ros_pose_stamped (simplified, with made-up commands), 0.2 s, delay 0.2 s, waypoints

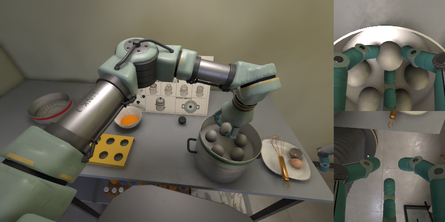R 349 -345 217, -1 0 -100, -31 -95 1, 30, tips 0 -23 146, 20 12 146, -20 12 146. L 494 -113 150, 24 1 -97, 59 -79 13, 33, tips 0 26 146, 22 -11 146, -21 -11 146. Base. Head 14 44. Camera 106 17 569, 69 17 -70, 24 -97 0
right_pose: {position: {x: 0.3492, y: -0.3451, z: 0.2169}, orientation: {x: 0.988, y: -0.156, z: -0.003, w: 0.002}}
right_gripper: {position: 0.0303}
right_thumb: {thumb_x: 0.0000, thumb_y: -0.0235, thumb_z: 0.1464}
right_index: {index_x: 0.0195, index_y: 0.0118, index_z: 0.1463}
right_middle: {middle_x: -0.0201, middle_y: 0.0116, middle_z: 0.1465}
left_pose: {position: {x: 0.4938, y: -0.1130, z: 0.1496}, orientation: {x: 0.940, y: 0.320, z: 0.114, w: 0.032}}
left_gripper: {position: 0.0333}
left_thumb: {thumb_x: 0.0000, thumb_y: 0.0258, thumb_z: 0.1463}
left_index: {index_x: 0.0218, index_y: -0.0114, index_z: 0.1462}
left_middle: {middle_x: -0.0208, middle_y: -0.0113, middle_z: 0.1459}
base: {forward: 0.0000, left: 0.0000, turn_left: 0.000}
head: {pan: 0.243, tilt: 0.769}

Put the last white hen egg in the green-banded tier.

right_pose: {position: {x: 0.3492, y: -0.3449, z: 0.2169}, orientation: {x: 0.988, y: -0.152, z: -0.003, w: 0.002}}
right_gripper: {position: 0.0311}
right_thumb: {thumb_x: 0.0000, thumb_y: -0.0236, thumb_z: 0.1461}
right_index: {index_x: 0.0196, index_y: 0.0119, index_z: 0.1462}
right_middle: {middle_x: -0.0200, middle_y: 0.0120, middle_z: 0.1468}
left_pose: {position: {x: 0.4938, y: -0.1134, z: 0.1402}, orientation: {x: 0.940, y: 0.320, z: 0.115, w: 0.032}}
left_gripper: {position: 0.0324}
left_thumb: {thumb_x: 0.0000, thumb_y: 0.0268, thumb_z: 0.1462}
left_index: {index_x: 0.0228, index_y: -0.0115, index_z: 0.1462}
left_middle: {middle_x: -0.0218, middle_y: -0.0113, middle_z: 0.1459}
base: {forward: 0.0001, left: -0.0007, turn_left: 0.000}
